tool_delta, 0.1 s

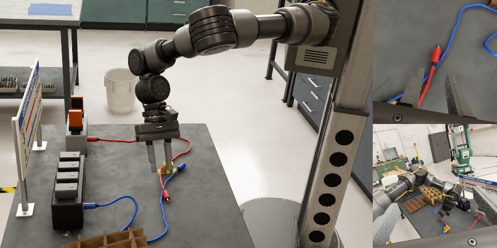R 174 236 1496, -43 7 -90, -90 -3 43, 110. L -13 699 1031, 18 86 -48, -94 0 -35, 32. Camera 766, 4 48 88, 100 -8 0

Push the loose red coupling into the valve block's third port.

R500500500 L503500504500499501500
